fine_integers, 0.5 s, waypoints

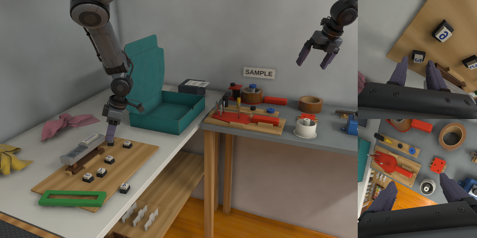R 593 -131 269, 26 31 -91, 36 -91 -21, 94. L 303 602 50, -10 31 -94, -95 -30 0, 41. Base. Camera -627 100 593, 88 22 -43, 22 -97 -4
59280,-13098,26923,-27914,-4763,-4582,9400,30337,60171,5048,-23559,17195,3983,4057,0,0,0

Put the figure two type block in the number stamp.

59277,-13113,26922,-27915,-4763,-4582,9400,30226,60209,3832,-23564,17198,3981,213,-17,21,1
